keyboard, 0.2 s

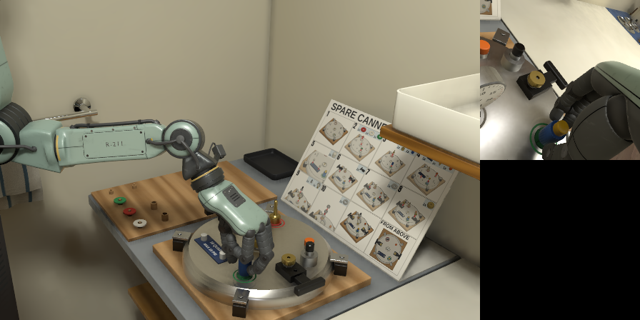R 22 601 867, 1 100 0, 84 -1 -54, 31, tips 20 31 149, 30 81 150, 8 81 149, -13 49 80. Base. Camera 696, 1 41 91, 100 -3 0

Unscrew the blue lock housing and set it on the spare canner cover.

> e12
